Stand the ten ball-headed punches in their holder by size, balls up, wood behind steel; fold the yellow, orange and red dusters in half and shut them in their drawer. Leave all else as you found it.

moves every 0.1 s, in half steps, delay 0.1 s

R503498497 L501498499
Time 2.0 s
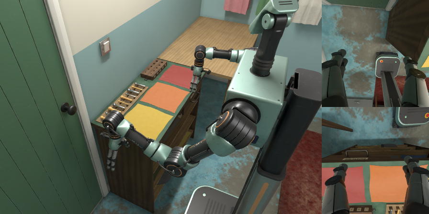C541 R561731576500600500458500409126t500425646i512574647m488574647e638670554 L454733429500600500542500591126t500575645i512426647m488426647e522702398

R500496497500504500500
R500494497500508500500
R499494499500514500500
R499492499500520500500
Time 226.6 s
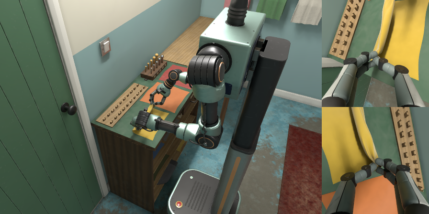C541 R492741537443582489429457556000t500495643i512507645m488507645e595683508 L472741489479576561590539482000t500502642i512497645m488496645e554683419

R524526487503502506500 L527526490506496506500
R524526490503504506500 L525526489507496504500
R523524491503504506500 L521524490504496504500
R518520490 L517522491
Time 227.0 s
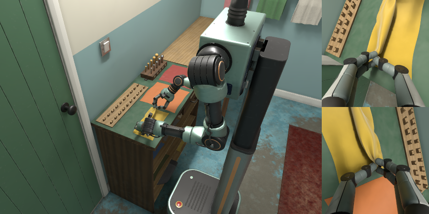C541 R497747535440579493432453556000t500495643i512507645m488507645e600682504 L477747487475573564589543486000t500502642i512497645m488496645e559682416

R513516493501500504500 L513516496501498504500
R510512496 L510510496
L507504499
hold
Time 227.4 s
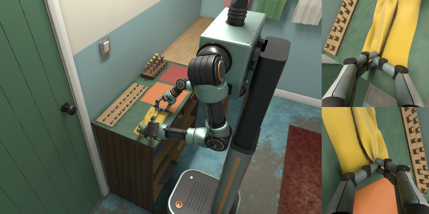C541 R499750534438578493433451556000t500495643i512507645m488507645e603681503 L479750486473572564588545487000t500502642i512497645m488496645e562681415

R500498500
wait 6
R501496499
R501494499t500512493i500490495m500490495 L500496500t500489494i500509495m500510495
R501494499t500498500i500502500m500502500 L500494500t500505500i500495499m500496499
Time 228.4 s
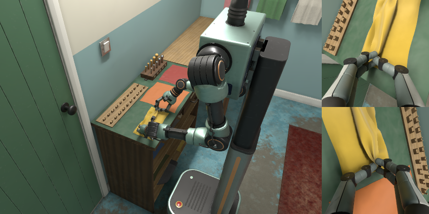C541 R499750534438578493433451556000t500495643i512507645m488507645e603681503 L479750486473572564588545487000t500502642i512497645m488496645e562681415

R500494500t500486503i500511502m500511502 L501492499t500517503i500485501m500486501
R500494500t500484503i500513502m500513502 L501492499t500520504i500481503m500484502
R501494499 L501494499t500517503m500486502
R503494500t500495501i500505501 L503494500t500507501i500494501m500494501
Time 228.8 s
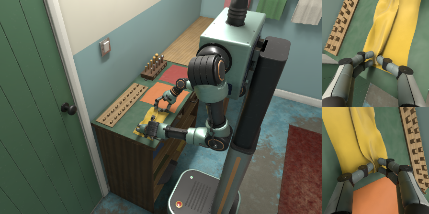C541 R499749534438578493433451556014t500484645i512515646m488515646e604681503 L479749486472572564588545487013t500515644i512486645m488485646e562681415

R503492500t500499500m500501500 L503494500t500501500
R500490500500500497500 L500490500500502497500
R500486500497498494500 L497486500497504494500
R496480501494496489500 L496478501493506490500m500501500
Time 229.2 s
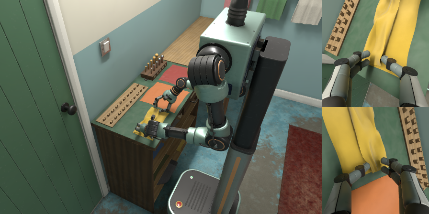C541 R499748534439579493432452556024t500479645i512520647m488520647e604681503 L479748486473572564589544487025t500522645i512480646m488479647e562681415

R494476503491494486500 L494476503490508487500
R494476503494494486500 L496476501491508489500
R497482503499494490500 L497482500493506493500
R501490499500498494500 L501490499496504496500
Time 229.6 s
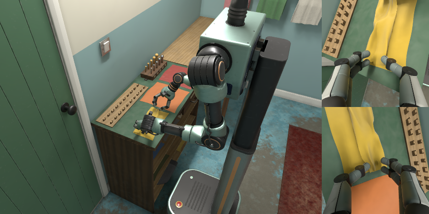C541 R498744534446583488427460555024t500479645i512520647m488520647e600682505 L478744486482577561591537480025t500522645i512480646m488480647e559682417

hold
L501498499
hold
R500498500
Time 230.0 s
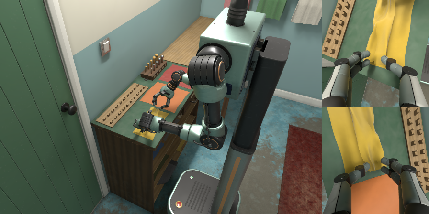C541 R498743534448584487425462555024t500479645i512520647m488520647e599682505 L478743486484579559591535478025t500522645i512480646m488480647e558682417

hold
hold
hold
hold
R516494504501500501500t500497500i500503500m500503500
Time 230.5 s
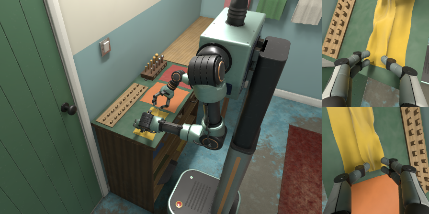C541 R498743534448584487425462555024t500479645i512520647m488520647e599682505 L478743486484579560591535478025t500522645i512480646m488480647e557682417

R531492511504502504500
R551488519509504506500
R567486524510506507500
R585486531513508507500
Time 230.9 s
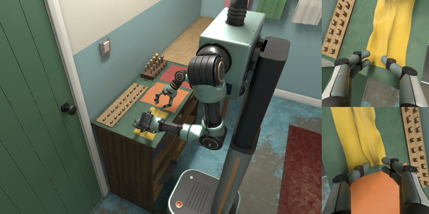C541 R503741536446584491427459555029t500476645i512523647m488523647e605682505 L478743486484579560591535478025t500522645i512480646m488480647e557682417

R598488535516508507500
R608492539517508508500
R608496539518506510500
R608504539520504508500
